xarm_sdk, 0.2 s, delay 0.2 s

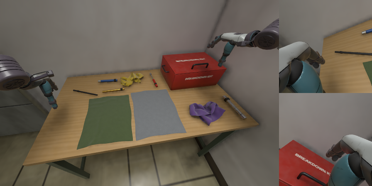R 714 -590 1130, 36 -4 -93, 93 -7 36, 119, tips 21 -14 152, 30 130 154, 6 130 155. L 678 341 1009, 0 0 -100, -95 -32 0, 119, tips 22 14 152, 30 -130 154, 6 -130 154. Base. Head -12 45. Camera 206 -17 1420, 69 -15 -71, -21 -98 0
right.set_servo_cartesian([713.7, -590.3, 1129.6, 158.6, 0.5, 85.7])
right.set_gripper_position(850)
right.move_thumb(21.3, -13.6, 151.9)
right.move_index(29.9, 129.6, 153.6)
right.move_middle(5.8, 130.3, 154.5)
left.set_servo_cartesian([678.4, 340.6, 1008.6, 179.9, -0.1, -71.6])
left.set_gripper_position(850)
left.move_thumb(21.5, 13.5, 151.9)
left.move_index(29.9, -129.7, 153.6)
left.move_middle(5.8, -130.2, 154.5)
base.move(0.0, 0.0, 0.0)
head.move(-12.1, 45.0)

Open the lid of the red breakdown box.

right.set_servo_cartesian([715.4, -581.1, 1127.6, 159.3, 0.5, 86.9])
right.move_thumb(21.2, -13.5, 151.9)
right.move_index(30.0, 129.5, 153.6)
right.move_middle(5.7, 130.2, 154.5)
left.set_servo_cartesian([678.2, 340.7, 1008.5, 179.9, -0.1, -71.6])
